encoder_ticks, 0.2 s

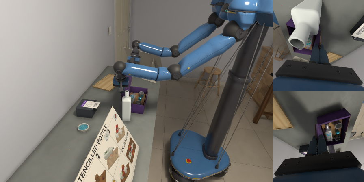R joints -7 40 63 24 -96 -73, 667 -59 191, 5 41 -91, -99 12 0, 8. L joints 12 43 57 24 -102 -93, 670 251 190, 4 -40 -92, 100 9 0, 5. Torso joints 733. Base. Camera 430 1205 773, 13 -85 -51, -98 -18 5
1974,2500,2763,2317,958,1220,8,2186,2538,2694,2322,890,995,5,733,0,0,2048

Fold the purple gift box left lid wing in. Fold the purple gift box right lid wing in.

1966,2456,2841,2301,968,1331,9,2187,2501,2765,2324,891,1082,0,733,0,0,2048
